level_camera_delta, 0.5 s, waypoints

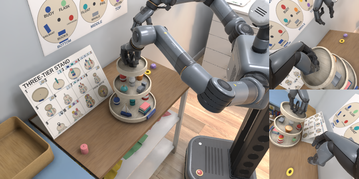R 40 666 1164, 0 100 0, -88 0 -47, 42, tips 17 18 124, 26 76 125, 6 76 125, -13 40 67. L -10 675 920, 0 100 -1, 54 -1 -84, 21, tips 17 -27 124, 25 -63 125, 6 -66 125, -14 -58 121. Base. Camera 970, 0 68 74, 100 0 0

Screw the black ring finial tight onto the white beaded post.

R499500500500500500501t500500500i500500500m500501500r500500500 L498499497501573499501t500501500i500499500m500499500r500499500
